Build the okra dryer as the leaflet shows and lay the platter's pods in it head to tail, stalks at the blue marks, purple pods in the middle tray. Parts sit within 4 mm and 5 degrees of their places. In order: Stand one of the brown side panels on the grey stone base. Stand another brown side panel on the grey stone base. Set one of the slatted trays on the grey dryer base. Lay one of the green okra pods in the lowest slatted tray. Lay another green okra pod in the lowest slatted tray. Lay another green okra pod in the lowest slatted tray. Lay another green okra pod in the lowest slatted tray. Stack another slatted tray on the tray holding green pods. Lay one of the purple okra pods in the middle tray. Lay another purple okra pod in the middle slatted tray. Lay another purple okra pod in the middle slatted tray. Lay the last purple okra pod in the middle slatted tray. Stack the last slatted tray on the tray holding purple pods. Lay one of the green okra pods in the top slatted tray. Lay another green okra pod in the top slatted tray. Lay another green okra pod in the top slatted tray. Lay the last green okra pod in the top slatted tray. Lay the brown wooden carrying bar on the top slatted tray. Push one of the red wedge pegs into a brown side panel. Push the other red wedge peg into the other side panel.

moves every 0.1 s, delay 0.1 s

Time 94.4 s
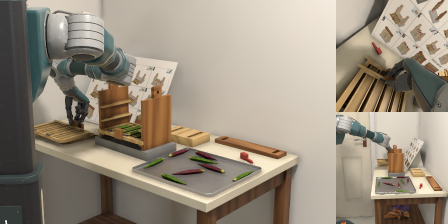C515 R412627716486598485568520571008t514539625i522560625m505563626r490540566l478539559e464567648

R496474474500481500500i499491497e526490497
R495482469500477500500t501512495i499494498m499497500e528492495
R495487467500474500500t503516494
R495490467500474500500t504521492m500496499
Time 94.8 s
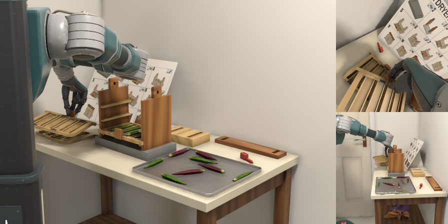C515 R411618706490598482549520585009t512535625i522557624m504561626r490540566l478539559e472564647

R495493467500475500500
R495494467499475500500
R496494468499474500500
R497494468500474500500
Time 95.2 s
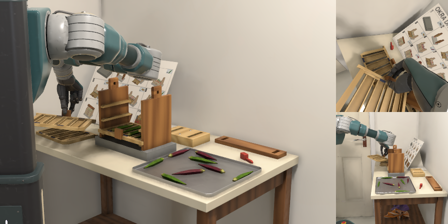C515 R409614691499598480510520597008t513538624i522559625m503562626r490540566l478539559e484563642

R497495468500474500500e520493491
R498495469500475500500
R498495471500475500500
R499496470499475500500
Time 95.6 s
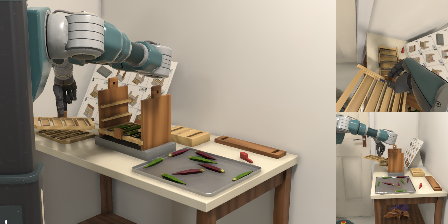C515 R409612680505598481478520596008t513538624i522559625m503562626r490540566l478539559e491561639

R500496471499474500500
R501496472500474500500
R501496472500475500500
R501496472499475500500
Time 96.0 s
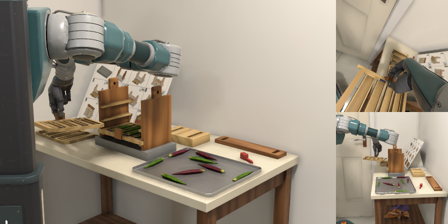C515 R409611666512598485441520578008t513538624i522559625m503562626r490540566l478539559e499559634

R502496472499475500500
R503497473500475500500e513490492
R503497472500474500500e512491492
R504496473500474500500
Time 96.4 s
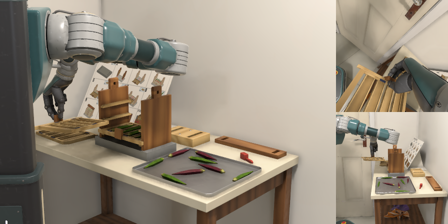C515 R411610657516598489419520556008t513538624i522559625m503562626r490540566l478539559e503557631

R505496473499475500500
R505497474499475500500
R506497475500475499500
R507497477500474499500
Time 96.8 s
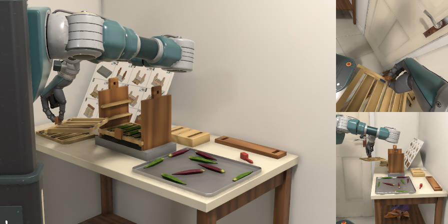C515 R413608646519598495404519522008t513538624i522559625m503562626r490540566l478539559e507555628

R510497478500474499500
R511497480499475500500
R513497482499475500500
R514497484500474499500
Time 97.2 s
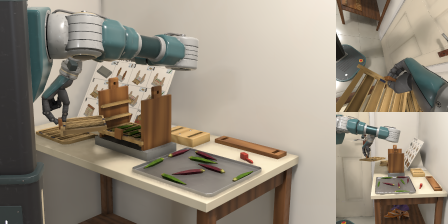C515 R418607636519598503404519482008t513538624i522559625m503562626r490540566l478539559e510553624

R516498486500474499500
R517499487500475499500
R520499490500475499500
R522500494500475499500
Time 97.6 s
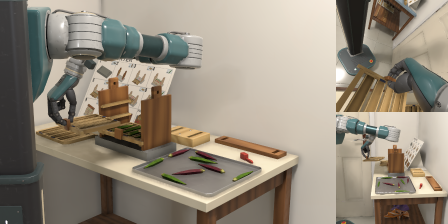C515 R424606632517598509415519452008t513538624i522559625m503562626r490540566l478539559e512552622

R523503502500481500500e509492490
R521505507500487500500e508495490
R513503506500493499500e505498494
Re502500498
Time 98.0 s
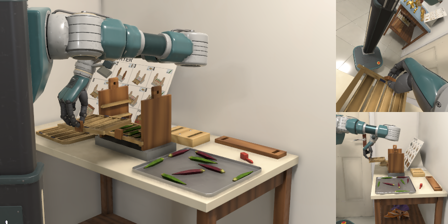C515 R434608632513598514432519429008t513538624i522560625m503562626r490540566l478539559e516550618

hold
R499499499
hold
hold
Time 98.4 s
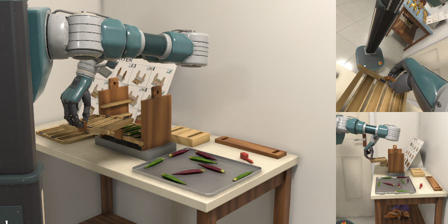C515 R435608633514598513433519428008t513538624i522560625m503562626r490540566l478539559e516550618

R505498502501505505500
R510496506501510510500
R515497510501508508500
R515499514500503504500
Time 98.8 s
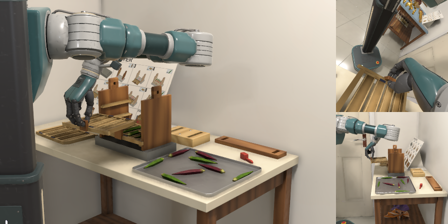C515 R437607634506599513426514435008t513538624i522560625m503562626r490540566l478539559e521548610

R517501520
R521501524
R525502526
R526502527
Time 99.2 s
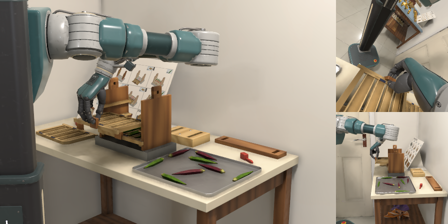C515 R446607643504599513425512435008t513538624i522560625m503562626r490540566l478539559e523547608

R526502527501500499500
R524501526
R519501521
R513502515
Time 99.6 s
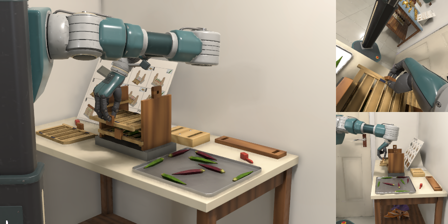C515 R457608655505599513425512435008t513538624i522560625m503562626r490540566l478539559e522547608

R510502511
R508501509
R505500505
Rt500504500
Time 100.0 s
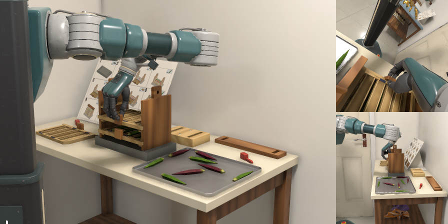C515 R461609659504599513425512435008t513539624i522561625m503563627r490540566l478539559e522548609

Rt501505500
Rt501508500m500494499
Rt501507499i499493498m500496499
Rt500502499i500498499m500499499
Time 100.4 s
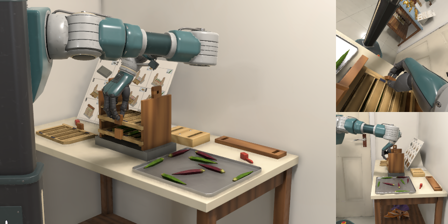C515 R461609659504599513425512435008t513539625i522561625m503563627r490540566l478539559e522548609

Rt500499499i500500499m500500499
Rt500498499i500500499m500500499
Rt500497500i500501500m500501500
Rt500496500i500501500m500501500
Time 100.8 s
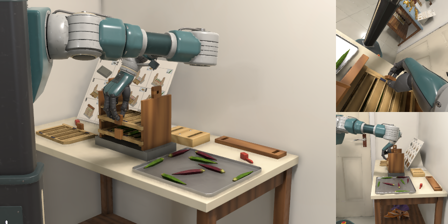C515 R461609660505599513425512435012t513538624i522564625m503566627r490540566l478539559e522548609

Rt500492500i500504500m500504499
Rt501490500i500506500m501505499
Ri501506500m502504498
Rt501496500i501502500m503500499
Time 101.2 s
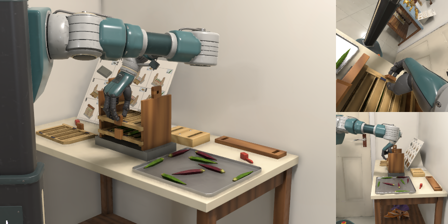C515 R462609660505599514425513435027t514529625i522570626m504571626r490540566l478539559e522548609

Ri501498500m502497500
Ri501496500m501496500
Rt501500500
hold
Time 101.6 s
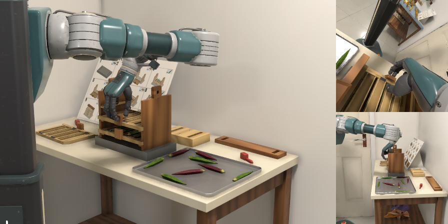C515 R461609660505599514425513435027t514527625i524568626m506569626r490540566l478539559e522548609

R499500499
R499497499t500502500i500497500m500497500
R499485499t500504499m500498499e501493500
R497471497t501511497i499495498m500495498r500501498l501500498e502489499
R491465489500502500500t502517495i498492498m500492497r500500497e504488495
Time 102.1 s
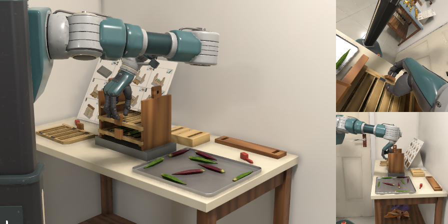C515 R461605660505599514425513435021t515529624i524565626m506567625r490540566l479539559e522545609

R483467479499503500500t501514496i499493498m500493498r500500497l501500497
R476475470499501500500r500500497
R471484466498498501500t498486504i501506502m500504502r500500502l500500502
R472492468498496501500r500501503l500500502
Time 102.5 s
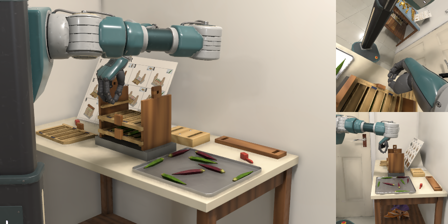C515 R454593651505599513424512436000t516544620i523558623m506559623r490540562l479539556e524542607

R476497475498495501500
R485499485r500500502l500500501
hold
hold
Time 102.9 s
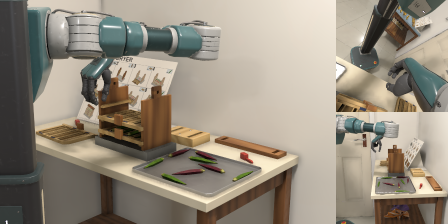C515 R446592642504599511427510432020t514529624i524565626m506564625r490540566l479539559e523543608

hold
B499498495
R499500499 B495493482
B489486463
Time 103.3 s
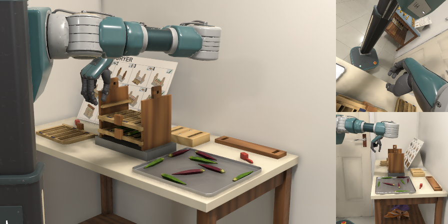C515 R447592642504599510426510433020t515529624i524565626m506564625r490540566l479539559e525543605

B484480447
B481477438
B481477437
B483480445
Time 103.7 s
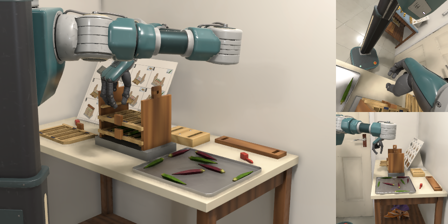C515 R469592627505599510417510445020t515529624i524565626m506564625r490540566l479539559e541543577

B488486460
B494493480
hold
hold
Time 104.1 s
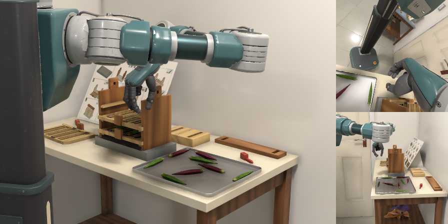C515 R481592616506599510412510454020t515529624i524565626m506564625r490540566l479539559e546543565

hold
hold
hold
hold
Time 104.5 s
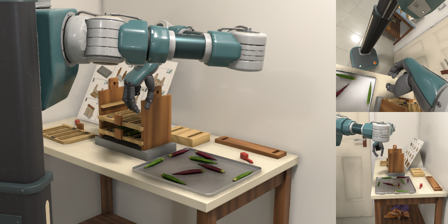C515 R480592618506599509412510453020t515529624i524565626m506564625r490540566l479539559e546543565

hold
hold
R512507507499499500500
R528514516499498501500
